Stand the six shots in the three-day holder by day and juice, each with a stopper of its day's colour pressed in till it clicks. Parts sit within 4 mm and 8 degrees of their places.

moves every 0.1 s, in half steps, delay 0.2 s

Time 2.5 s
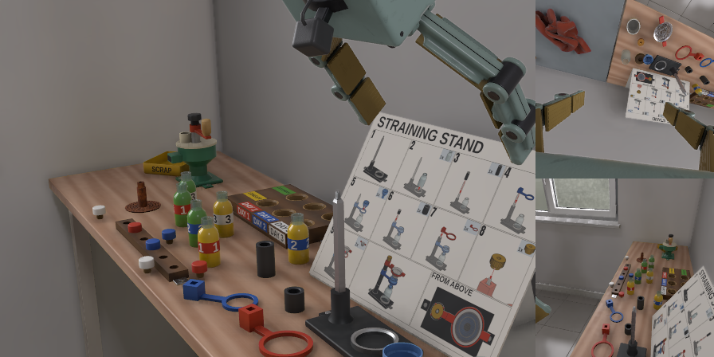C516 R539546444547578541439495579176e469367398

hold
B500503500
B500510500
B500521499
B500533499
B500542499
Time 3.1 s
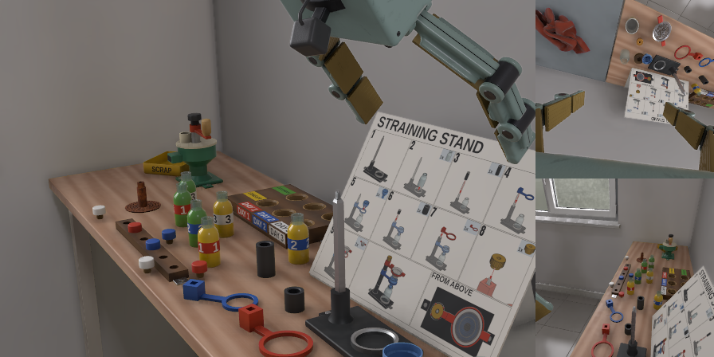C516 R538546446547578541438495579176e469367399

B500550499
B499557499
B499562499
B500564499
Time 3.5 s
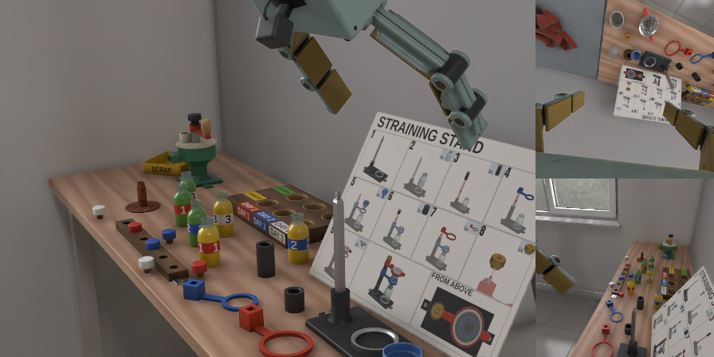C516 R530546462547578541439495579176e462367413

B500565498
B499564498
B499561499
B499556499
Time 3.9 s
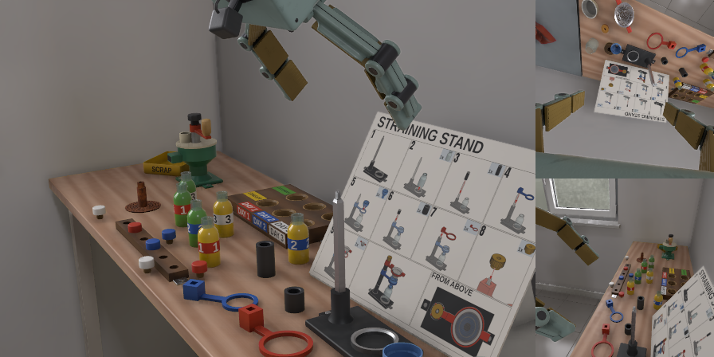C516 R519546486547578541439495579176e450367437

B499550499
B500543499
B500534499
B499524500
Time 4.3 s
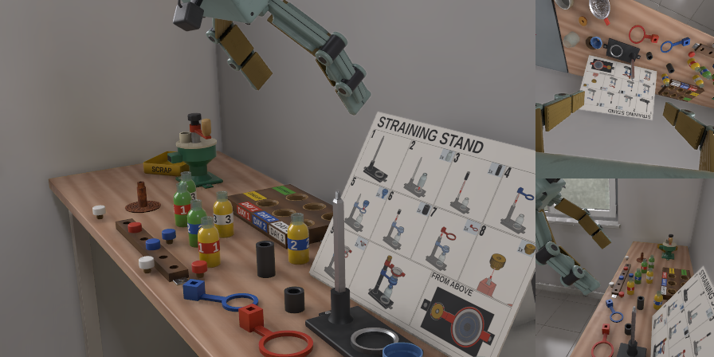C516 R508546508548578540440496580176e438367462

B500512500
hold
hold
hold
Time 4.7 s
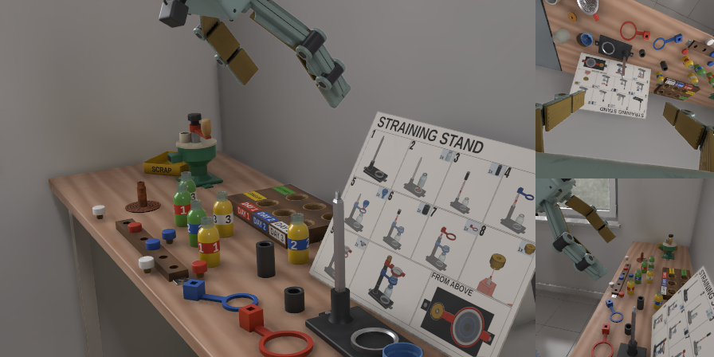C516 R505546514548578540440496580176e435367468

hold
hold
hold
R498500504496490498460
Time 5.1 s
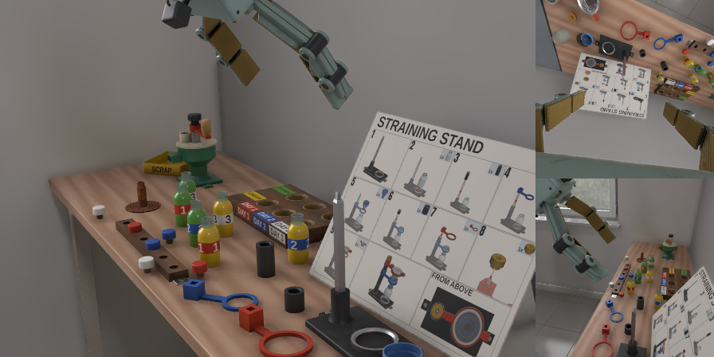C516 R505546513547578540440495580176e435367468

R497504510492478499460
R494504516488466496460
R493506522484458494460
R490510531481452494460
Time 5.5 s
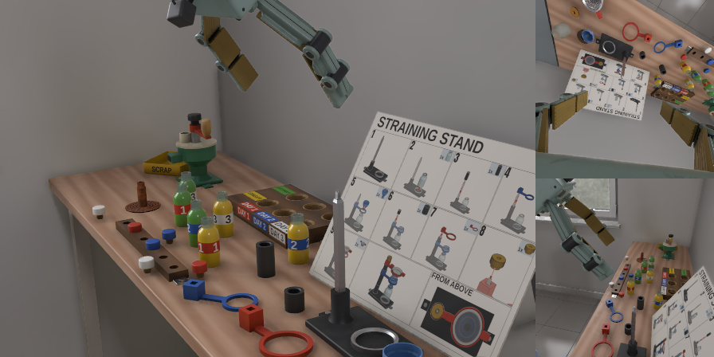C516 R505547515544579542432499573159e435367468

R488512538480448492460
R485514545479446491460
R480516551479444491460
R477518555478444489461
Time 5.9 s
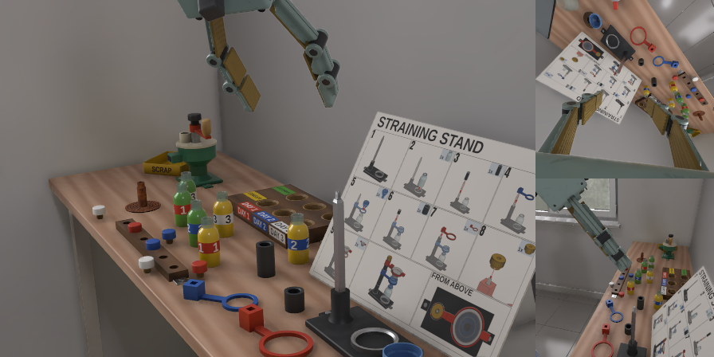C516 R503549521533583544411513543101e436367469

R480520555476442487500
R479518554478442486500
R479516557479442483500
R479516557479440483500
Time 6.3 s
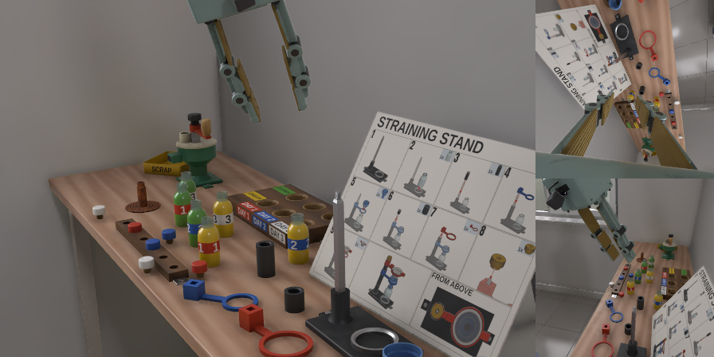C516 R498553533523588541403525500055e436370476

R477518558477440482500
R479518557479440481500
R475516559479440481500
R475514559479442478500
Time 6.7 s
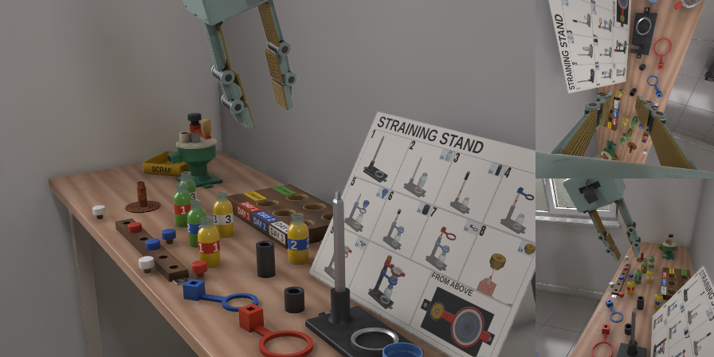C516 R494557545518592535417533455055e435372487

R475518559480442478500
R474518560481440477500
R476516560482440478500
R475516559482442478500
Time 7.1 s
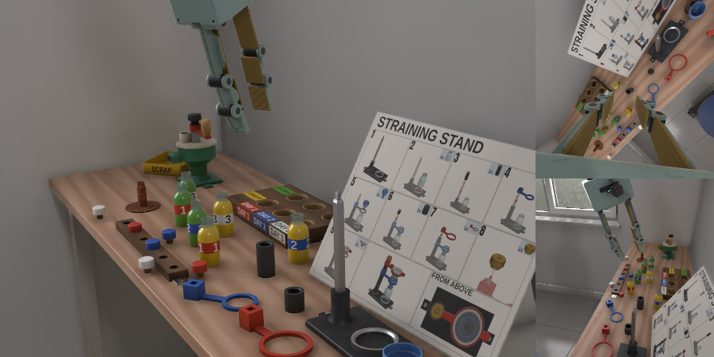C516 R489560557519594528451534420055e431375499

R475514559484444477500
R478512549487454482500
R485506538491464487500
R490504531493470490500
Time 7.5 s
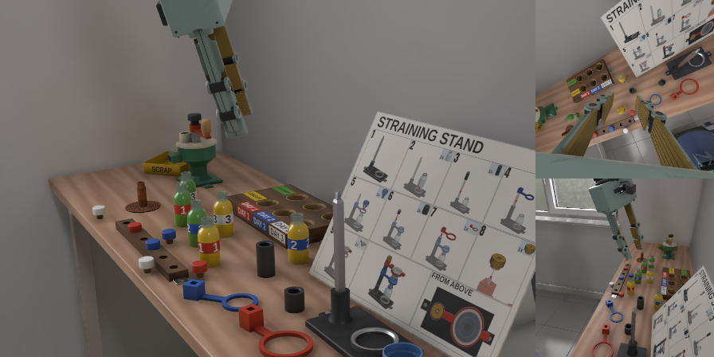C516 R482565570524594525498526403055e426379512

R488506535495470489500
R483510539494464487500
R482514540492458486500
R481514543493454483500
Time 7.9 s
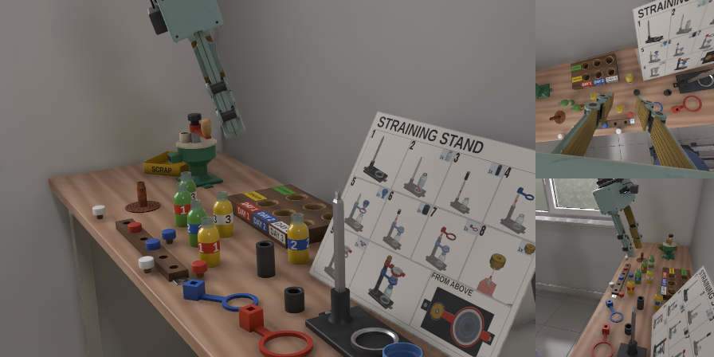C516 R480567576526593525519521404055e425381516

R479514544493450480500
R480512538495448482500
R483512531495450482500
R487510524496456483500
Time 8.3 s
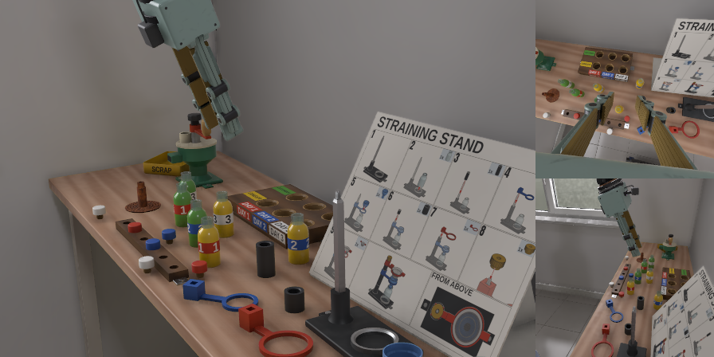C516 R475571585528591529557509419055e423385524

R490510517496464488500
R495506511500476493500
R498506504500488497500
hold
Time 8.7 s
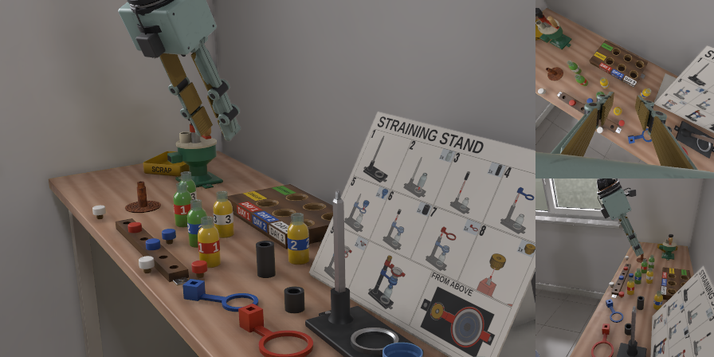C516 R473573588528590534576500435055e423386526

R498502501
hold
hold
hold
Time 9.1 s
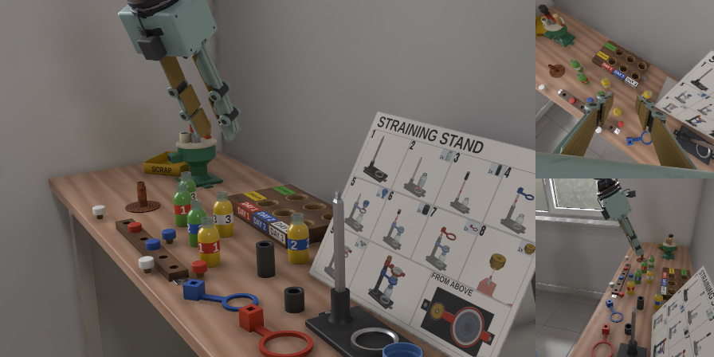C516 R473573589528590535578500438055e423387526

hold
R496510508
R491520516500498500500
R484532533500494500500
R476538546500492500500
R469548561500492500500
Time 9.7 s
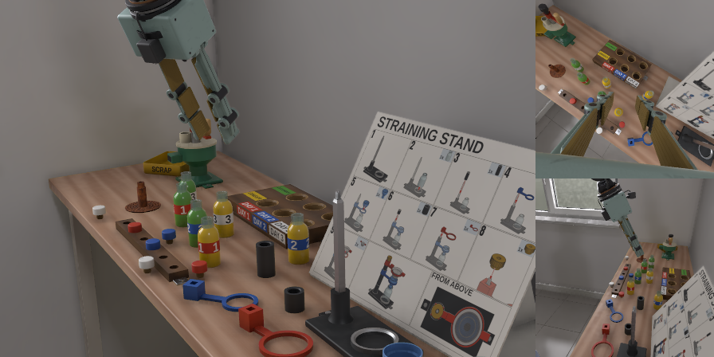C516 R472575590528590535579500438055e424389528

R464556567500490500500
R465562569502490499500
R468564562503492500500
R474564547503494500500
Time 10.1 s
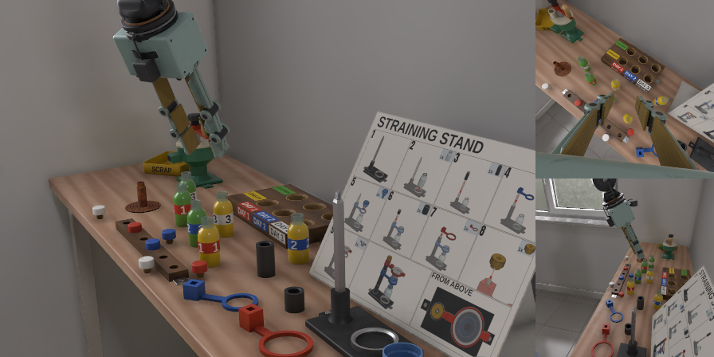C516 R466585602525590536582499443055e423398539

R481558533503494500500
R490544517
R497532507
R498518501
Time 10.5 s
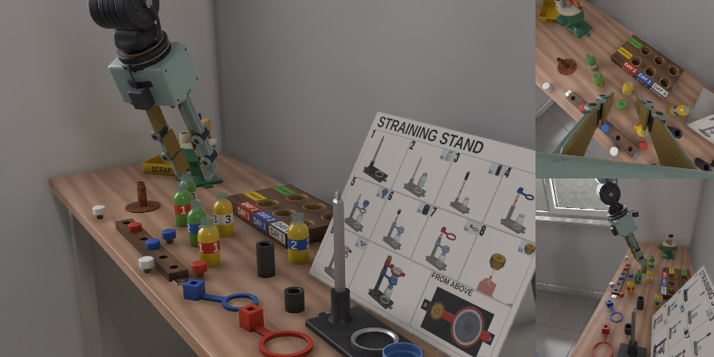C516 R461598613523590537585500447055e422410551

R500508500
hold
hold
hold
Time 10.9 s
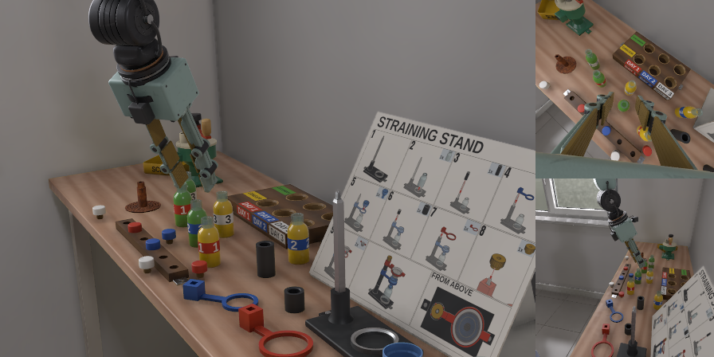C516 R460603614523590538585500448055e423414553

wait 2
R500512500
R500526497
R500538497
R500540497500500500460
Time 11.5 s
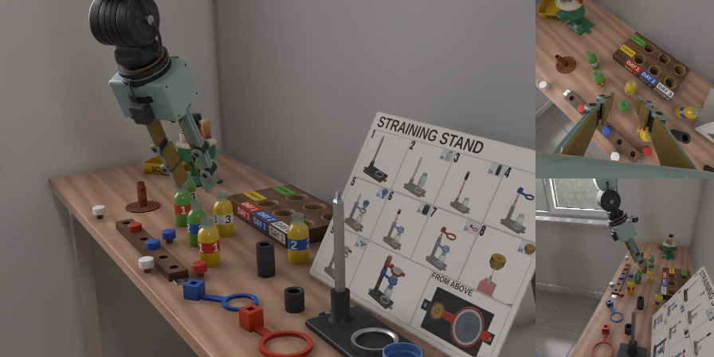C516 R460604613523590538585500448055e424416554

R500530500500500500460
R500518500500500500460
R499506498500500500460
R499502498500500500460
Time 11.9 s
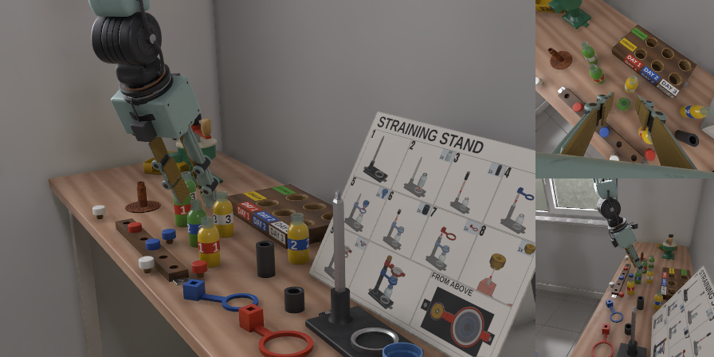C516 R460611613523590538585500448054e426421557

R500500500500500500472
hold
hold
hold
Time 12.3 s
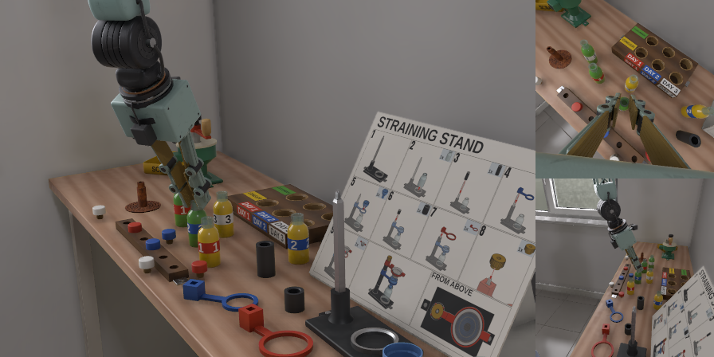C516 R460612613523590538585500448021e426421557

R500486500
R501470502
R503446500
R507428503
R517410507
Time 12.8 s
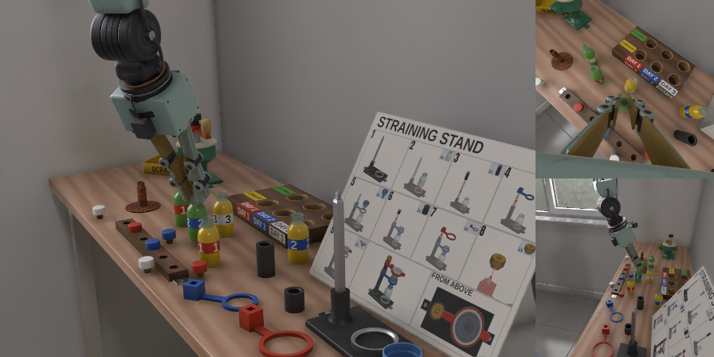C516 R461606613523589538585500448020e425417555

R529404514498502501500
R550416523498504501500
R568434531500506500500
R584460539502506499500
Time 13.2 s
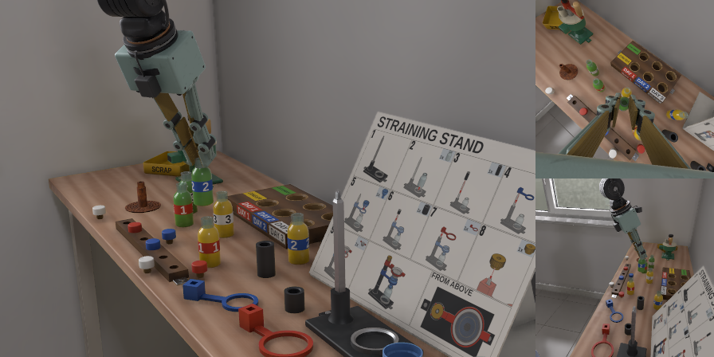C516 R467588616523590537584500446020e422403545

R590484544503506498500
R595504545503508498500
R599518543503506498500
R596526540505506497500
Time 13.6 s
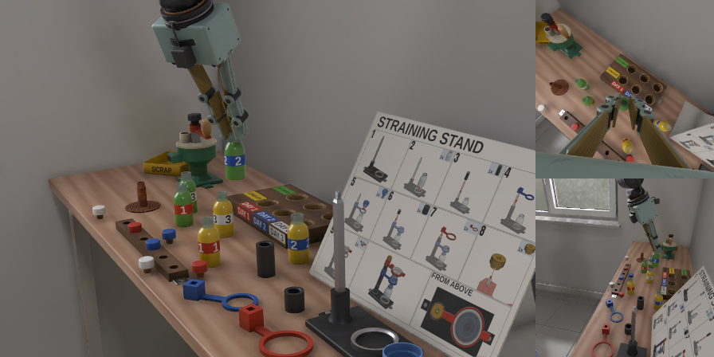C516 R482583623524591535582500443020e425404543

R596532540505506497500
R592540538505506497500
R590544537505506497500
R576548532
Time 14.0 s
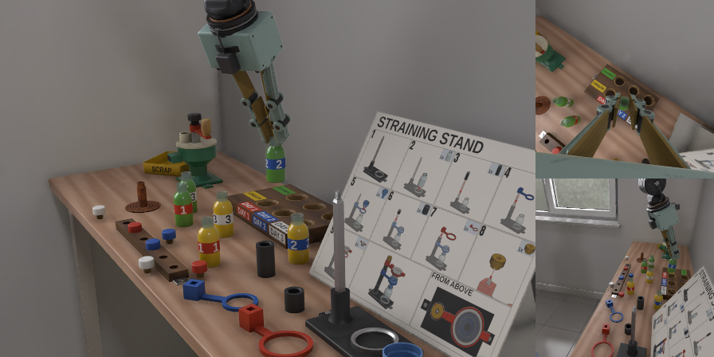C516 R504589634525591533579500439020e438419548

R559546525
R538538515504502495500
R520532508
R507520503
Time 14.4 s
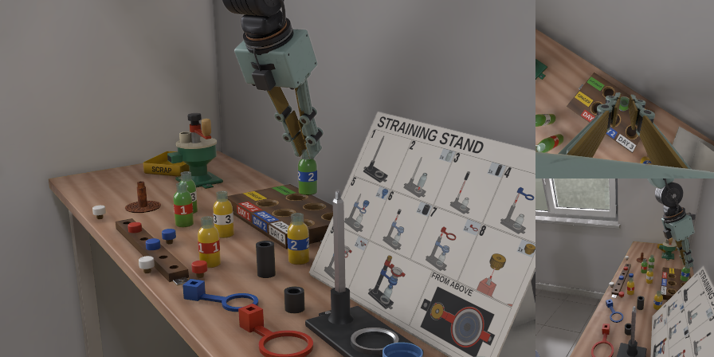C516 R516598639526590534578500438020e444430550

R503510500
hold
hold
hold
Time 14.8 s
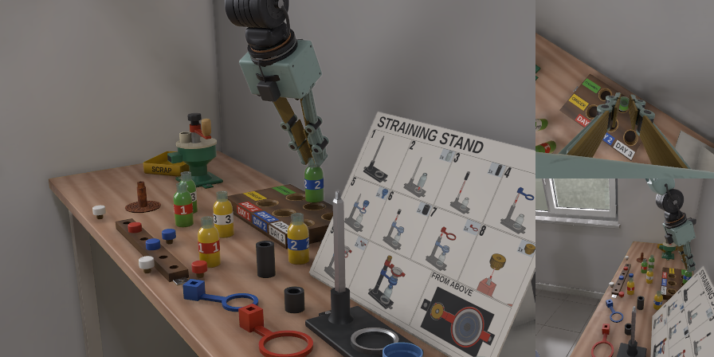C516 R518601640528590535578500437020e446435552

R498508501
R500516500
R500524500500502500500
R500524500
R500526500
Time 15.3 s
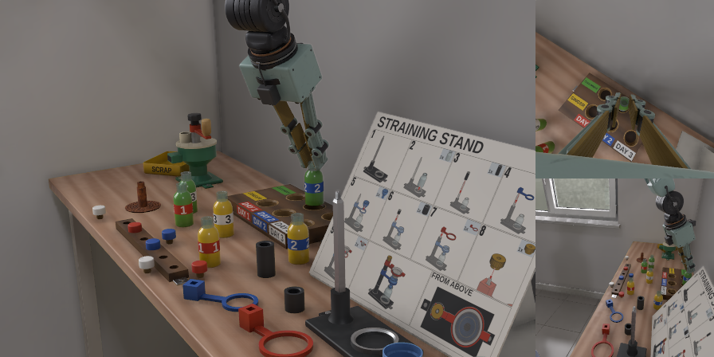C516 R518604640528590534578500437020e447437553

R500526500
R500518500
R500510500
R500506500
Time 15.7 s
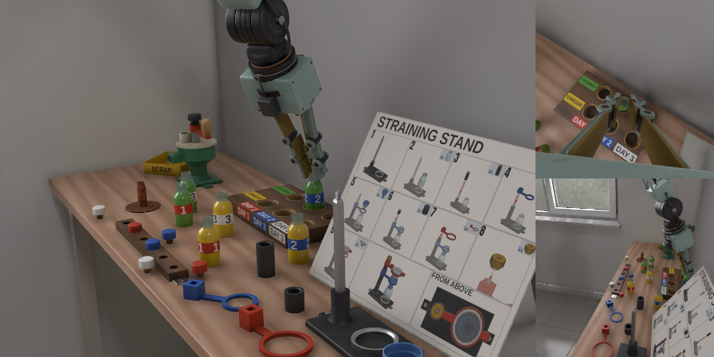C516 R518609640528590534577500436020e447441554

hold
hold
hold
hold
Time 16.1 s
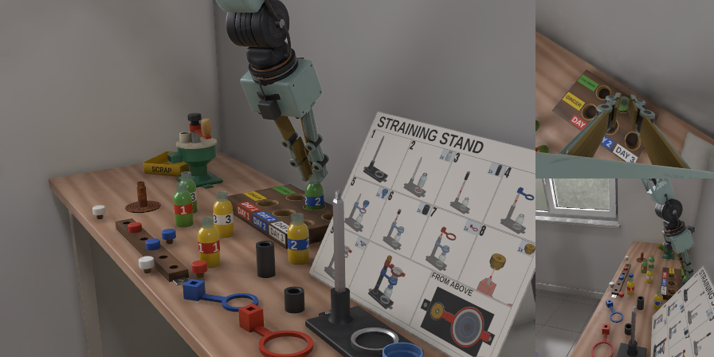C516 R518610640528590534577500436020e448442554

R500500500500500500534
hold
hold
hold
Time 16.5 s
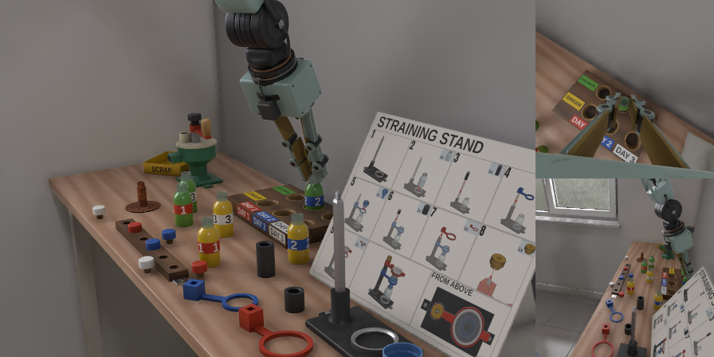C516 R518610640528590534577500436024e448441554

hold
hold
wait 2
R497484500
R490470500500498500500
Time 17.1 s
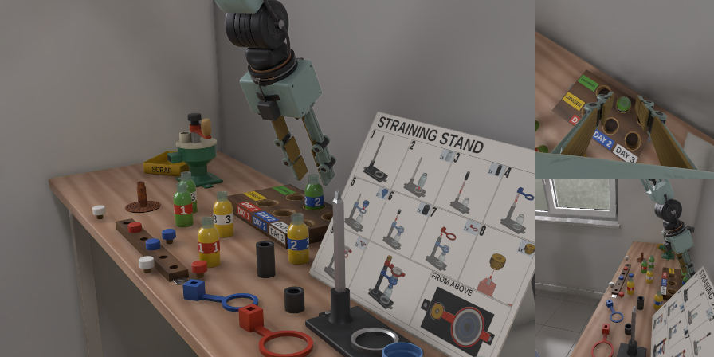C516 R518610640528590534577500436055e448441554

R465454502500496500500
R439454504498494501500
R413464505498492501500
R396474505500490500500
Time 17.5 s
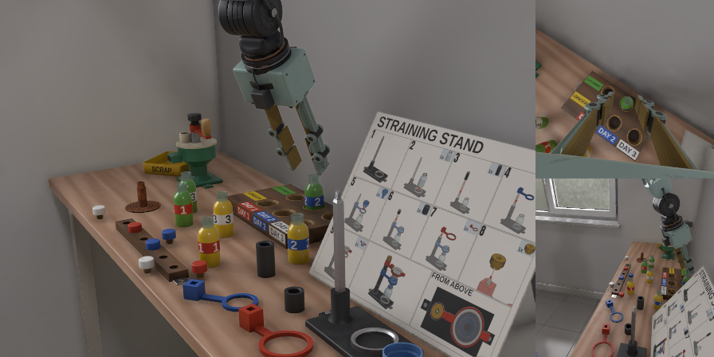C516 R513603640528589535578500438055e445436553

R389488505500490500500
R387492506498490501500
R387498506498488501500
R384502508498488501500
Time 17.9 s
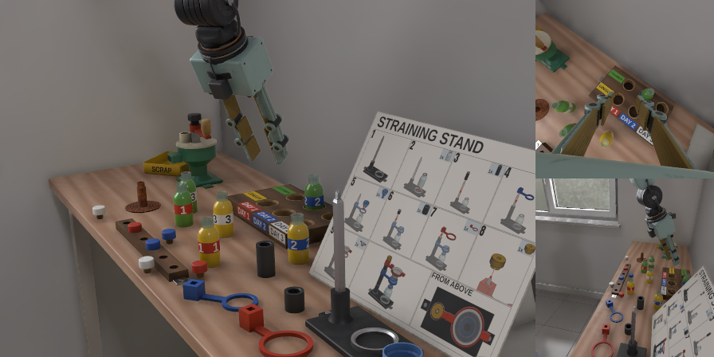C516 R489598641526589538583500444055e432424555

R382506509498488501500
R385508510498488501500
R395512507498488501500
R410516507500490503500
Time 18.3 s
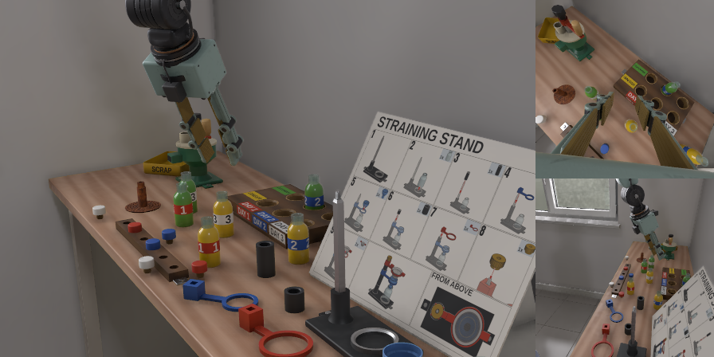C516 R466599642523589540587499451055e420419560

R436518506500492503500
R461518503
R481514504
R492508503500498503500
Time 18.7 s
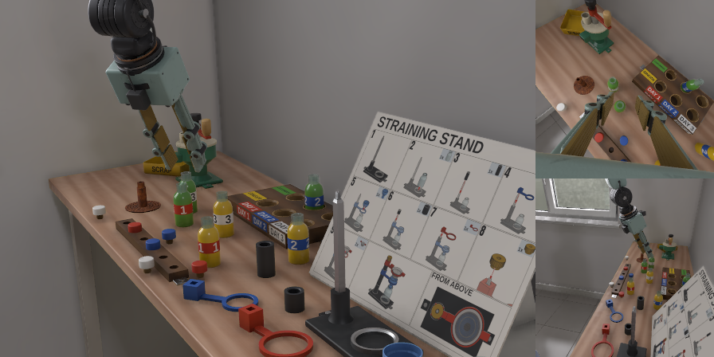C516 R452602642521589541590499456055e413420563

R498502501
hold
hold
hold
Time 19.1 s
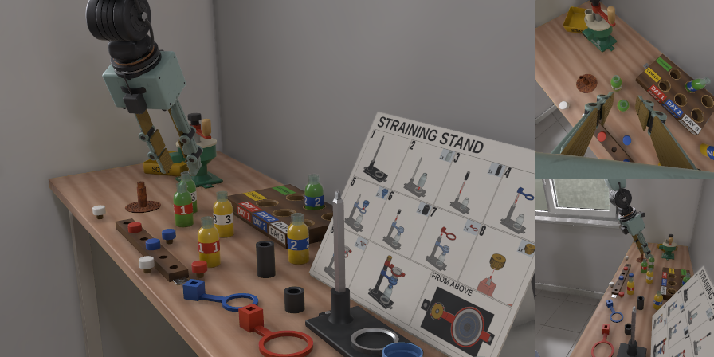C516 R451603643520589541590500457055e413421564

hold
R500514500
R500526500
R501538502
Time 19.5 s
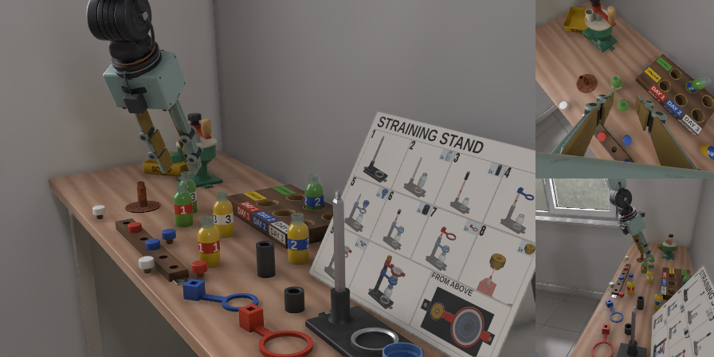C516 R451604643520589541590500457055e413421564

R501538502500500500460
R500532500500500500460
R499520498500500500460
R499506498500500500460
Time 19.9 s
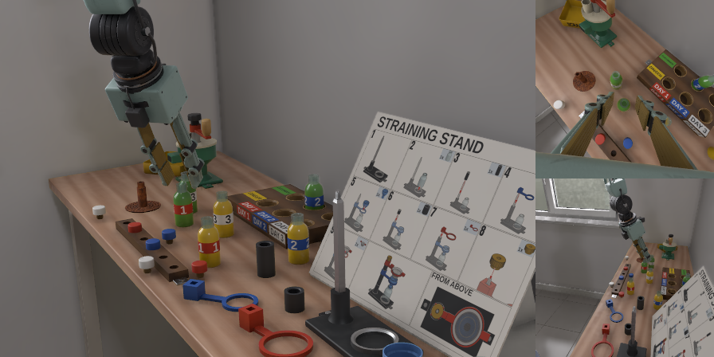C516 R451612643519589541590500457047e415427567

R499502498500500500466
hold
hold
hold
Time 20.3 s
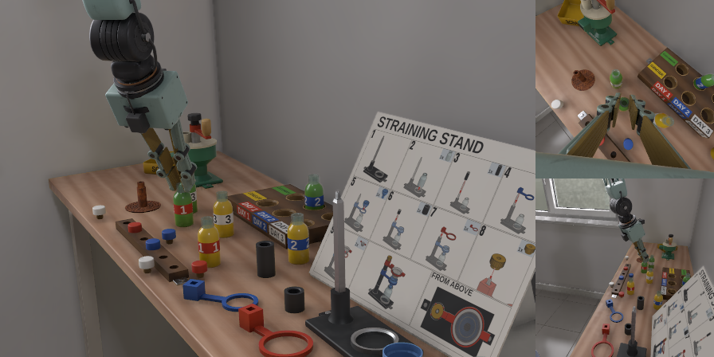C516 R451612643519589541590500457020e415428567

hold
R501488502
R507474503
R526458506500502500500
R550454512500506500500
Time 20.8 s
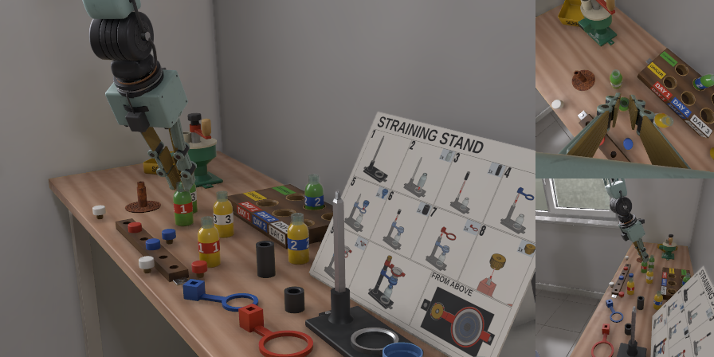C516 R451610643520589541590500457020e415426566

R576460518500508500500
R591468522500508500500
R599478523502510499500
R602482524503510498500
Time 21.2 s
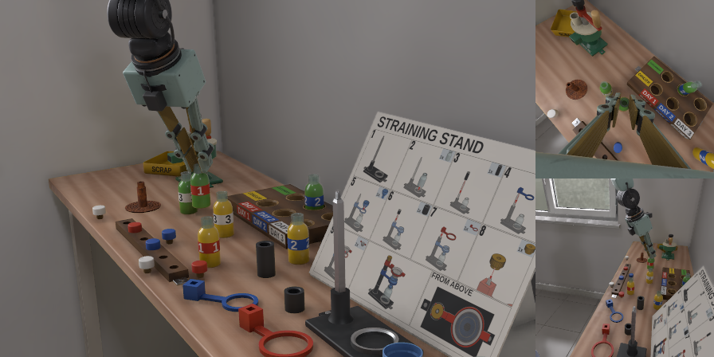C516 R465602646521590539588500453020e420423562

R604488522503508498500
R606492519503508498500
R603492521503508498500
R601496519503510498500
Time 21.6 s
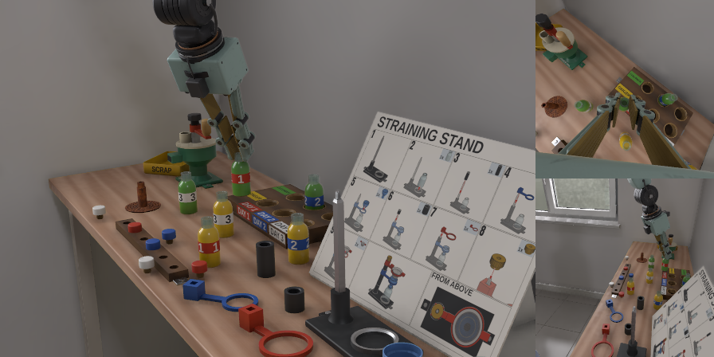C516 R486599651523590538585500447020e429429560

R591502519502508496500
R575506516502506496500
R553512509
R533514506502504496500
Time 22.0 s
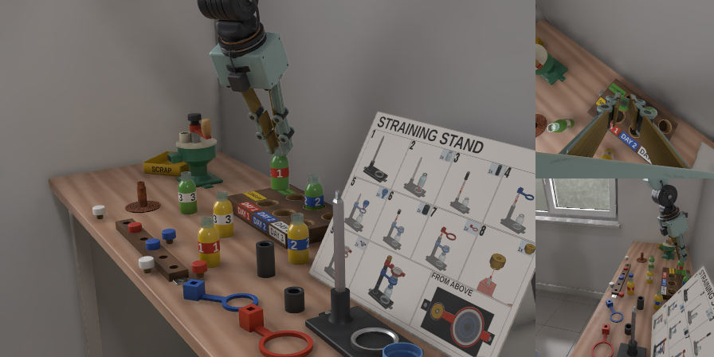C516 R505599656525590536582500443020e438437559

R514512502
hold
R500500500
hold
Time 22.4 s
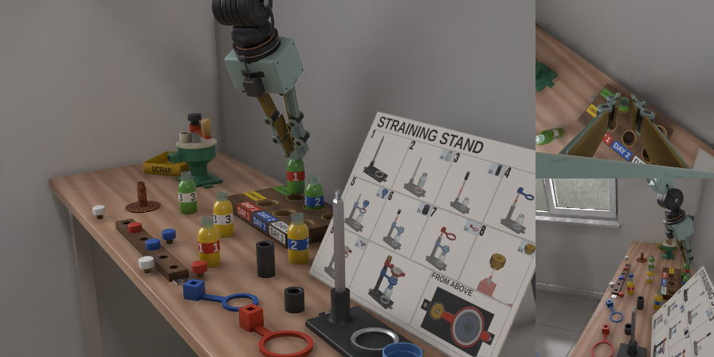C516 R510602656527589537581500441020e440440559

hold
R500508500
R500516500
R501524502
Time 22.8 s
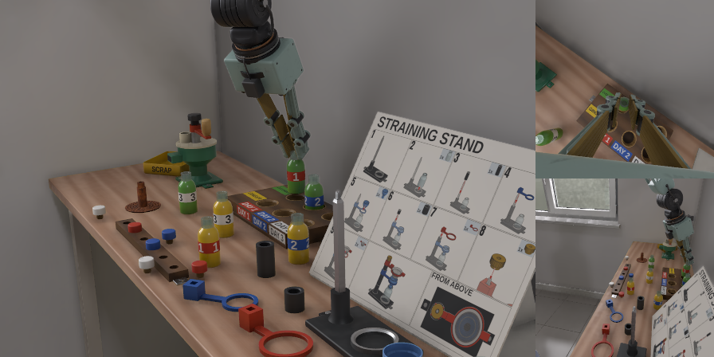C516 R510602656527589537581500441020e440440560

R500524500
R500526500
R500526500
R500518500
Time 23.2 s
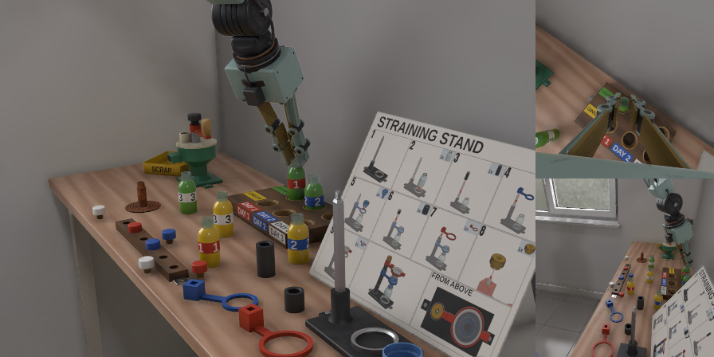C516 R510608657527589536581500441020e441445561

R500510500
R500504500
hold
hold
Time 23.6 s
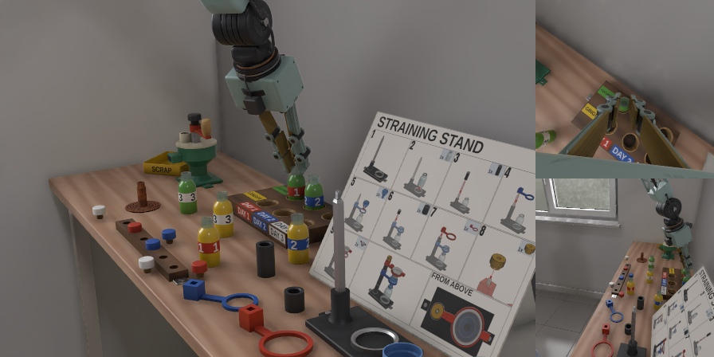C516 R510610657527589537581500441020e441447562

R500502500501500502534
hold
R502500499
hold
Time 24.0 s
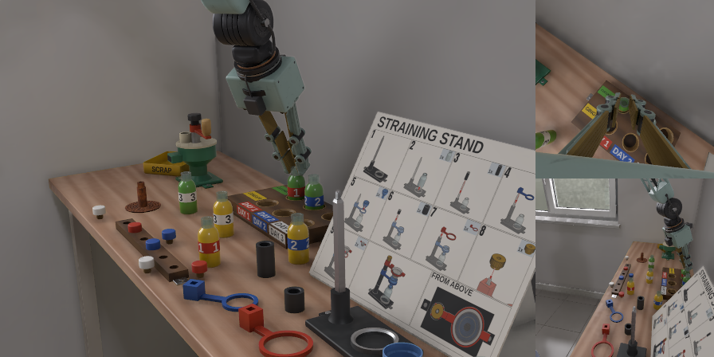C516 R510611657526589537581500441034e442447562

hold
hold
hold
hold
R497488500
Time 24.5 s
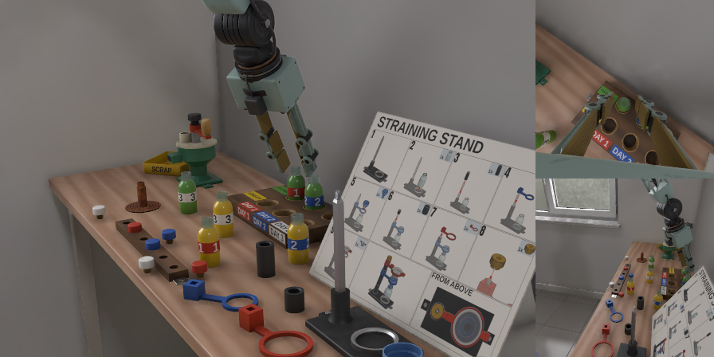C516 R510610657526589537581500441055e442447561

R491474501500498500500
R473458504
R455454505500496500500
R427458507499492498500
R409470510499490498500
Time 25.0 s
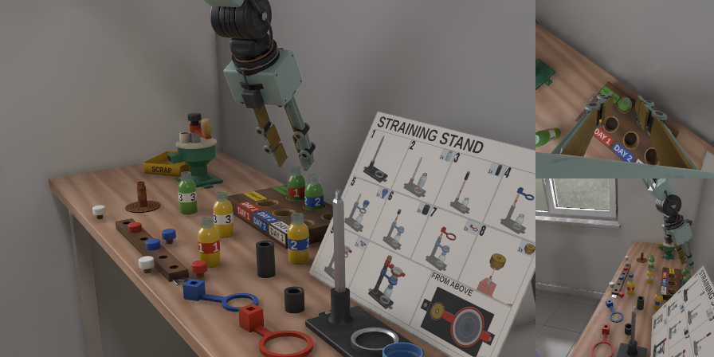C516 R508606657526589537582501442055e440443561

R400484511498490501500
R399490512498490501500
R399496512498490501500
R394502513498490501500
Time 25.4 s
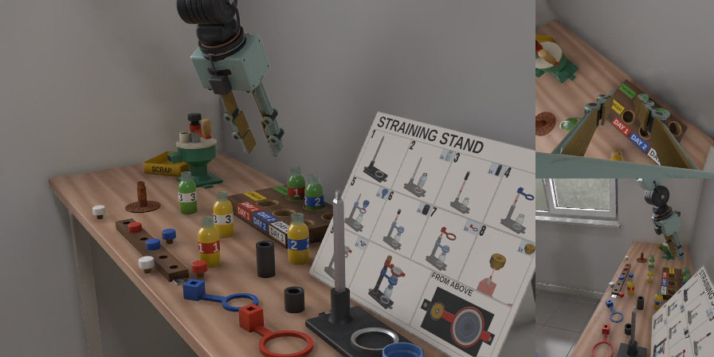C516 R490599659525589539585500447055e430433562

R398506511500490503500
R399508510498488501500
R410512512498490501500
R424514510498492501500
